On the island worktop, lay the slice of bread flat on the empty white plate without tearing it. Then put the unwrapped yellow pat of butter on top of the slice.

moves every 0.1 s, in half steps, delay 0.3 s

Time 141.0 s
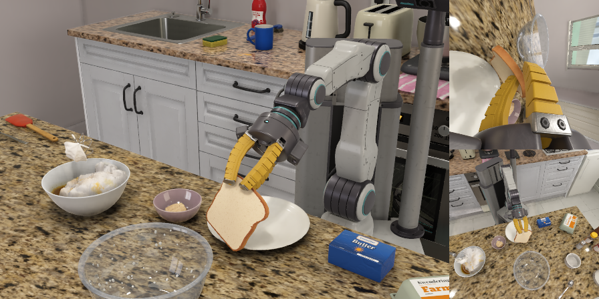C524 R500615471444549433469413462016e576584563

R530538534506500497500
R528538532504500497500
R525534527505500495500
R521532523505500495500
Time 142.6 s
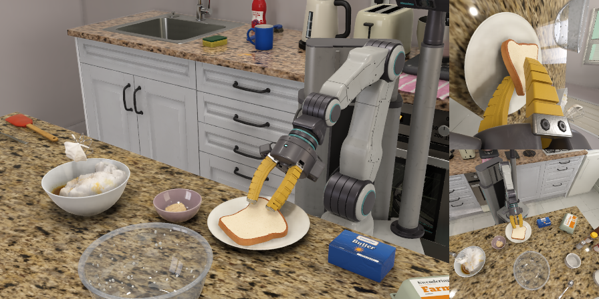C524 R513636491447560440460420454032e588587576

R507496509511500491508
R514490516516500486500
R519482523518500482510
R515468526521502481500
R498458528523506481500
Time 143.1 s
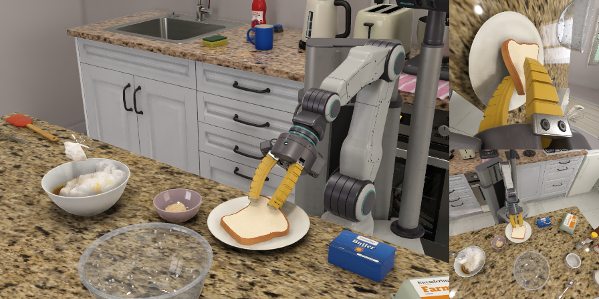C524 R514636493450566443457424450032e588587576

R460458525518516482496
R422464522514524484493
R400476521514528486500
R396490523512526485490
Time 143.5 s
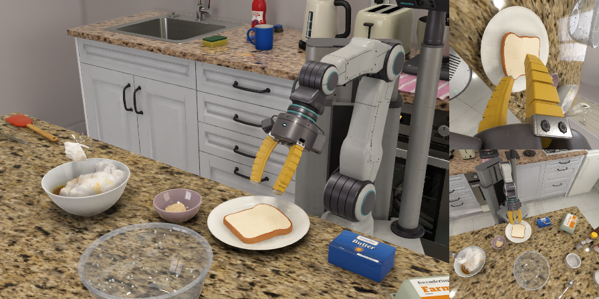C524 R516628499458579456446439442043e587587575

R398504523512524483500
R404514524512522483497
R425518520508516489500
R450518516505510493500
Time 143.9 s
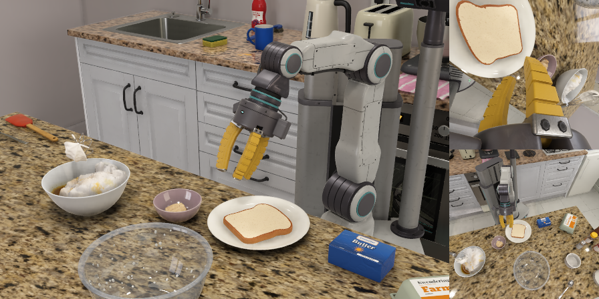C524 R494624503462589474427454450034e570583556

R474510511
hold
hold
hold
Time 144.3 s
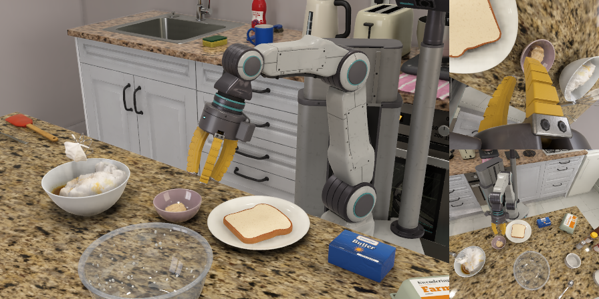C524 R482627506467592481420462454033e559584550

hold
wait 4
R496508497
R493520495
R487534492
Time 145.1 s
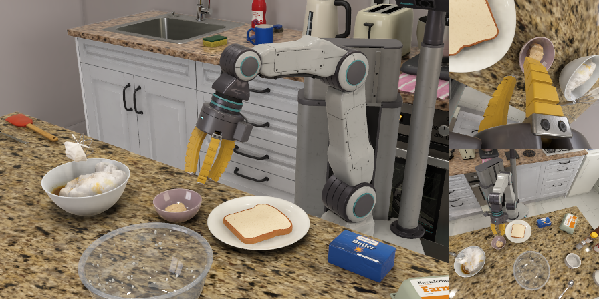C524 R482627507466592481420461454033e560584550

R485542492500502500500
R485538492
R489530492500500500494
R493522495
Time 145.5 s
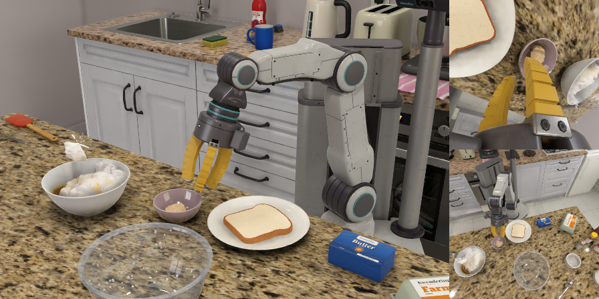C524 R480632506466592481420461454033e559584550

R495516495
hold
hold
hold
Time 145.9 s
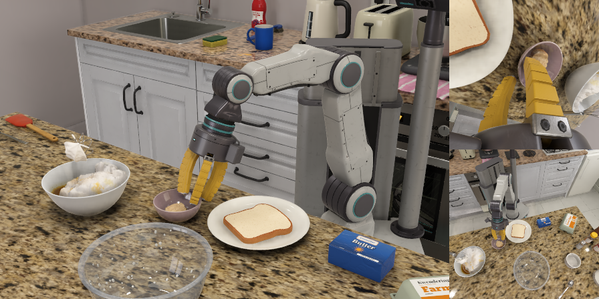C524 R478638505466592481420461454033e557585549

R500500500500500500471
hold
hold
hold
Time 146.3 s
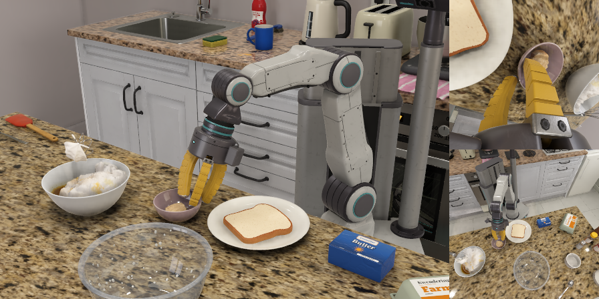C524 R478639504466592481420461454027e556585548

hold
hold
hold
hold
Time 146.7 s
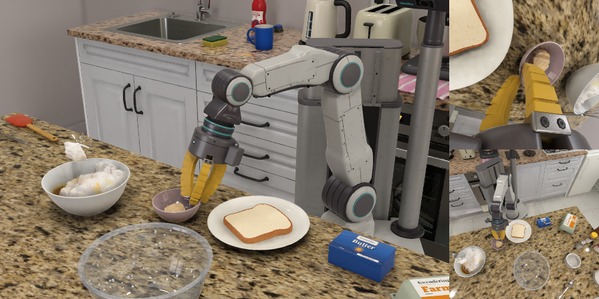C524 R478639504466592481420461454011e556585548

hold
R498492498
R500482498
R500468498
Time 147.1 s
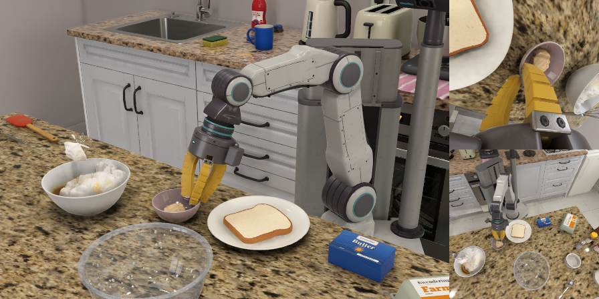C524 R478639504466592481420461454010e556585548

R502454498498502500500
R509450495494510497500
R515454490493518495500
R515466490493518495500
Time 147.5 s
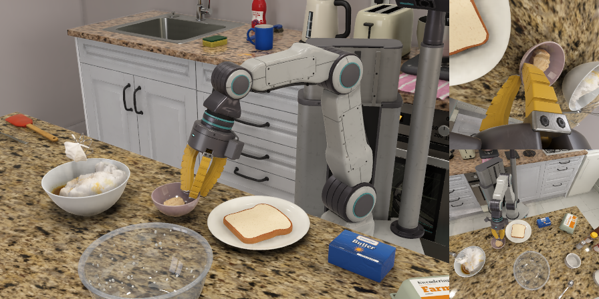C524 R478634504466592481420461455010e556585548

R511480491494512497500
R507492495496506499500
hold
hold
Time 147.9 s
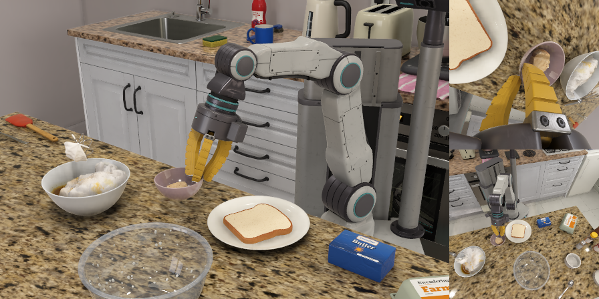C524 R481626503467592480414462466010e556585548

hold
R513498496494512497500
R530496490486524496500
R548494484479538493500
R561492480473548488500
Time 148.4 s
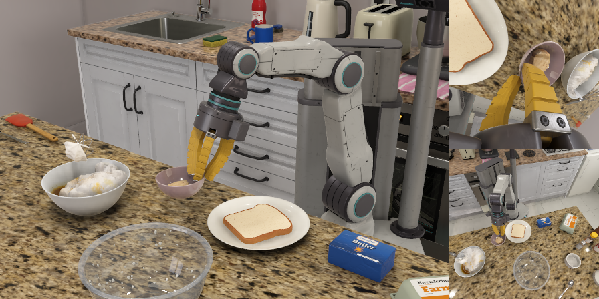C524 R481625503467592480413462468010e557585548

R564492476472554486500
R560490474470554484500
R550490472468554484500
R538490475468554484500
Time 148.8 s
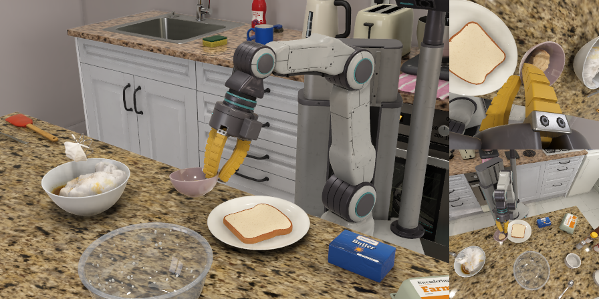C524 R491624500466591476407464497010e564583552

R523490477470554484500
R511490477470554484500
R501490474470554484500
R498490471468552482500
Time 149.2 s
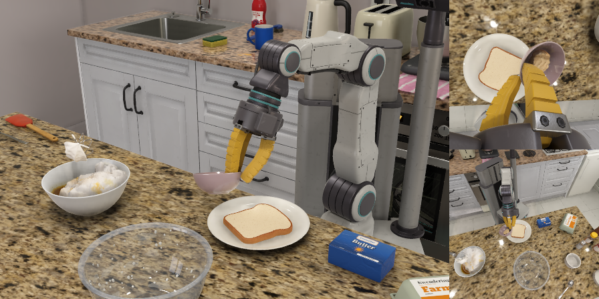C524 R502622495465588469413482547010e571583557

R496488469468552482500
R496486467466552481500
R495486465466550481500
R495486465466550479500
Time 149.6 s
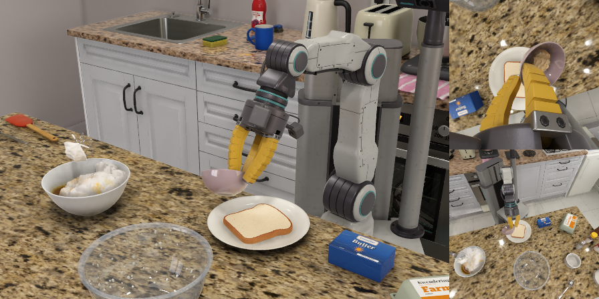C524 R502620490462585463438507578010e571583557

R496486467464548479500
R496484469462548481500
R497484473460546481500
R499484480458546480500
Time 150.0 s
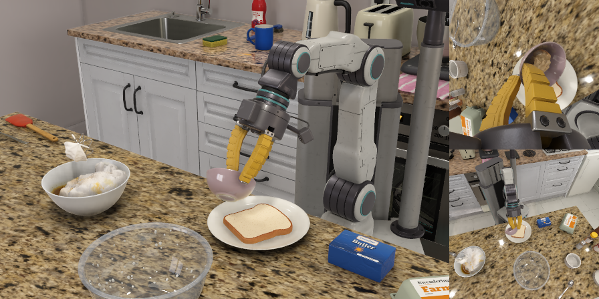C524 R501617483460581458469531590010e570583556

R500484488456544482500
R501486494453540486500
R502486498449536489500
R504486503446530495500
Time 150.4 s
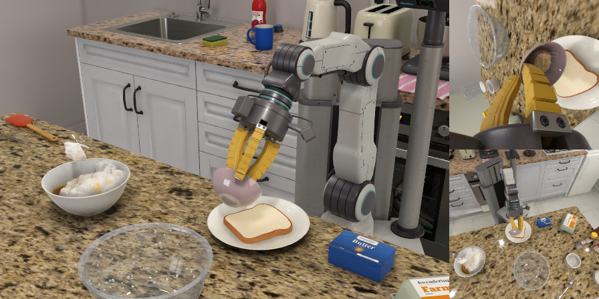C524 R501614478455574450507559581009e571583557

R507486509446518509500
R510486513448508525500
R515490520451502534500
R521494523455500536500
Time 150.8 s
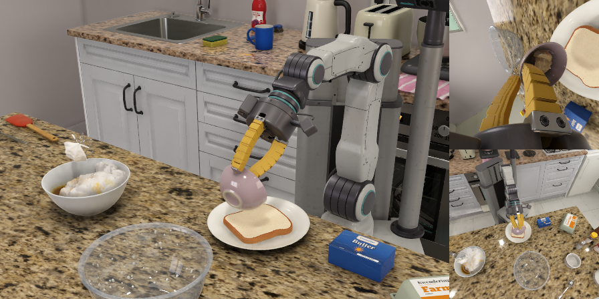C524 R501611477446557438531582548009e578584565

R521496523464500531500
R517500520473500525500
R509500511484500514500
R502498502493500505500
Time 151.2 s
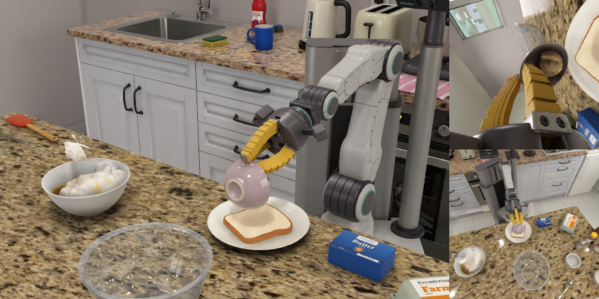C524 R505609482435518426512598514009e587587576

hold
hold
hold
hold
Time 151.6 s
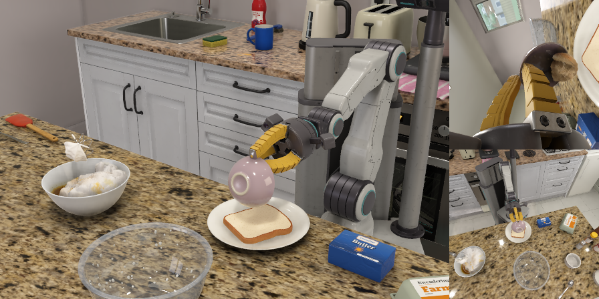C524 R508609485434500425500600500009e589588578

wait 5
R500502500
R502502502500500502500
R505500507
R509500509
R509502511498500502500
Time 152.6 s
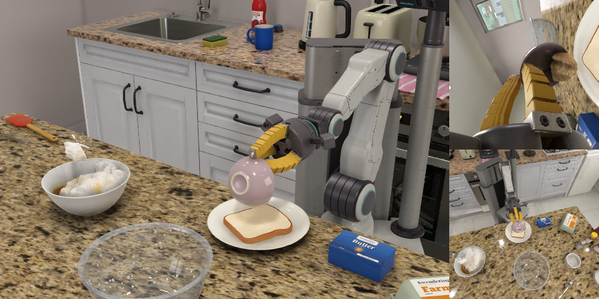C524 R508609485434500425500600500009e589588578

R507502509
R503500504498500502500
hold
hold
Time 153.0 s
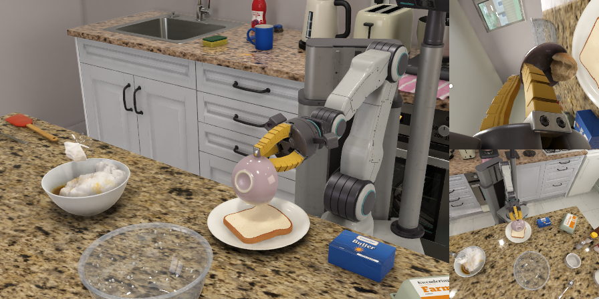C524 R510609487434498425498600499009e591589580

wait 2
R496502499494500497500
R494502501489502492500
R489504505483502488500
R487502506478502483500
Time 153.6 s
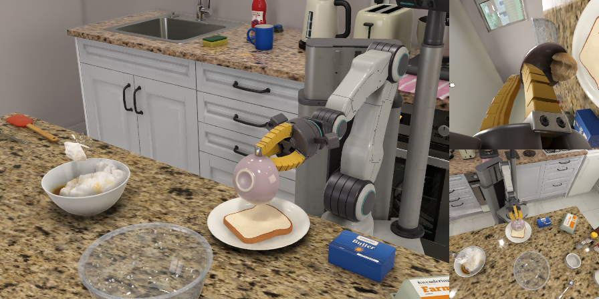C524 R510609488434497425498600498009e592589581

R487504506477502479500
R487504506477502477500
R487502508479502477500
R487502508479504477500
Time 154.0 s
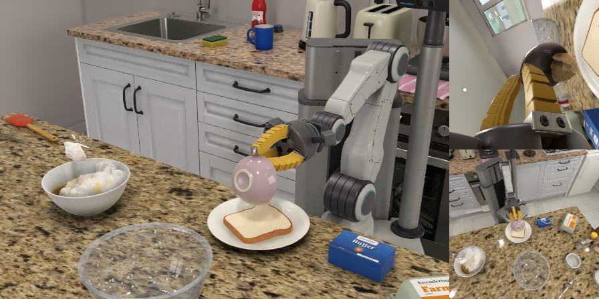C524 R508610489432494427509598484009e591589579

R489502509479502477500
R489504509479502477500
R489506509479504477500
R489506507481504477500
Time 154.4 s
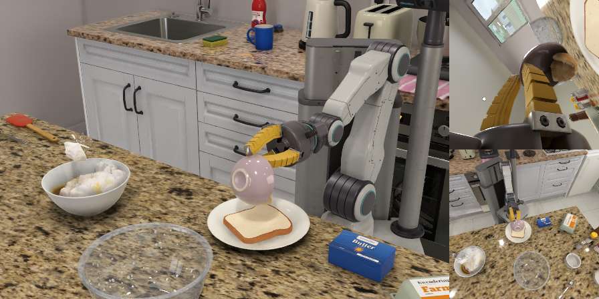C524 R506610491430494429525591468009e592589578

R491506505484502482500
R494504503490502487500
R496504501
R498500500498500498500
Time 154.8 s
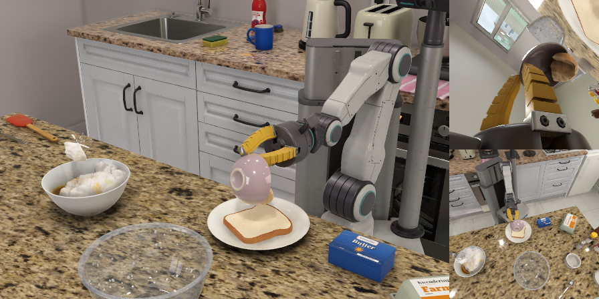C524 R504611493428496431539580454009e592589577

hold
hold
R498502498
R498510498e500510500
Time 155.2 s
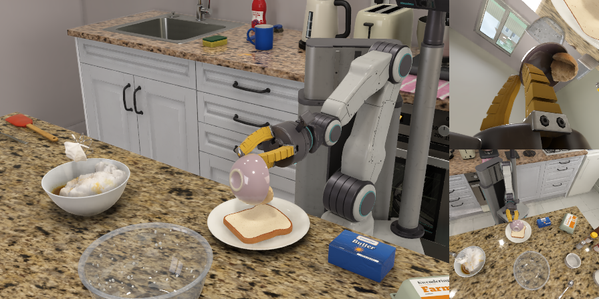C524 R504612493427497431542576452009e592589577

R498526498e500526500
R498538498e500540500
R498538498e502540500
R498526500e502530500
R498510500
